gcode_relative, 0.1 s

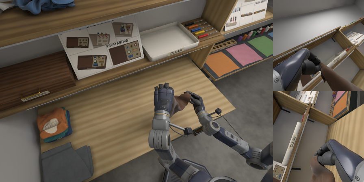R 538 -59 279, 87 45 17, 49 -82 -30, 0, tips 14 43 125, 22 53 127, 4 50 125, -12 47 122, -28 49 109. L 504 154 509, 69 -48 -55, -45 32 -84, 0, tips 15 -40 126, 21 -52 126, 6 -52 127, -13 -47 122, -28 -49 109. Base. Camera 222 429 1063, 50 -22 -84, -42 -91 -1

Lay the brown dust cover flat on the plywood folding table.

T1 G91 G1 X-0.8 Y-5.2 Z5.7 A-1.3 B0.0 C0.5 S0.0
T2 G91 G1 X-0.8 Y2.6 Z-13.1 A0.2 B0.2 C0.1 S0.0
